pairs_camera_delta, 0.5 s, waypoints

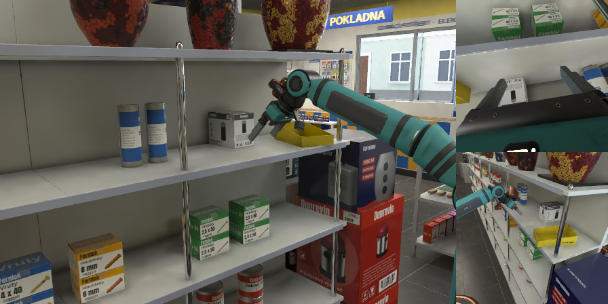R 116 -57 1308, -49 65 58, -66 15 -73, 110. Camera 1510, -2 -98 -19

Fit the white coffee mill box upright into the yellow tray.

position x=-29 y=-36 z=+149 rotation rx=+9.3 ry=+8.3 rz=+9.8
